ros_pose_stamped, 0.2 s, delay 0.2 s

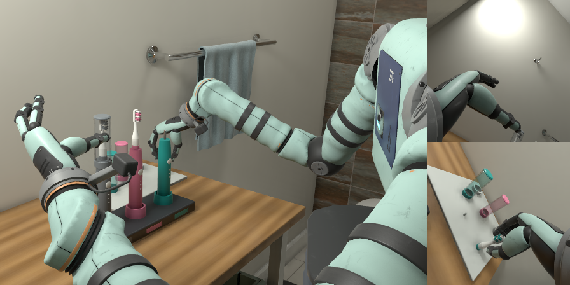R 517 -442 65, 11 -15 -98, 99 -5 11, 23, tips 13 21 104, 18 57 105, 3 57 105. L 508 91 293, 4 -98 17, -89 -11 -44, 81, tips 13 10 103, 18 -89 104, 3 -89 105. Camera 212 715 482, 15 -94 -30, -98 -17 5
right_pose: {position: {x: 0.5168, y: -0.4424, z: 0.0654}, orientation: {x: 0.724, y: 0.684, z: -0.014, w: 0.092}}
right_gripper: {position: 0.0231}
right_thumb: {thumb_x: 0.0129, thumb_y: 0.0211, thumb_z: 0.1043}
right_index: {index_x: 0.0180, index_y: 0.0567, index_z: 0.1054}
right_middle: {middle_x: 0.0035, middle_y: 0.0569, middle_z: 0.1051}
left_pose: {position: {x: 0.5081, y: 0.0907, z: 0.2926}, orientation: {x: 0.351, y: -0.540, z: 0.657, w: 0.391}}
left_gripper: {position: 0.0806}
left_thumb: {thumb_x: 0.0127, thumb_y: 0.0102, thumb_z: 0.1033}
left_index: {index_x: 0.0178, index_y: -0.0890, index_z: 0.1043}
left_middle: {middle_x: 0.0034, middle_y: -0.0894, middle_z: 0.1053}

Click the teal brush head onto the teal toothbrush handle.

right_pose: {position: {x: 0.5172, y: -0.4428, z: 0.0339}, orientation: {x: 0.724, y: 0.683, z: -0.013, w: 0.093}}
right_gripper: {position: 0.0118}
right_thumb: {thumb_x: 0.0130, thumb_y: 0.0266, thumb_z: 0.1044}
right_index: {index_x: 0.0179, index_y: 0.0495, index_z: 0.1055}
right_middle: {middle_x: 0.0035, middle_y: 0.0511, middle_z: 0.1051}
left_pose: {position: {x: 0.5080, y: 0.0906, z: 0.2927}, orientation: {x: 0.351, y: -0.540, z: 0.658, w: 0.391}}
